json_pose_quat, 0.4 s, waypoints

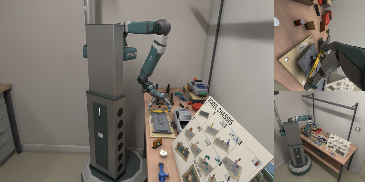R 13 -368 41, -49 -32 -81, 55 -83 0, 96, tips 16 -24 117, 22 113 120, 5 113 123. Base. Camera -995 -850 539, 79 52 -32, 56 -83 3
{"arm": {"position": [0.013, -0.368, 0.041], "rotation": [0.088, 0.910, 0.274, -0.298], "gripper": 0.096, "thumb": [0.016, -0.024, 0.117], "index": [0.022, 0.113, 0.120], "middle": [0.005, 0.113, 0.123]}, "base": [0.000, 0.000, 0.000]}

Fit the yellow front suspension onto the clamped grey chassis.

{"arm": {"position": [0.013, -0.368, 0.034], "rotation": [0.088, 0.910, 0.274, -0.297], "thumb": [0.014, -0.017, 0.119], "index": [0.021, 0.096, 0.125], "middle": [0.005, 0.100, 0.125]}}
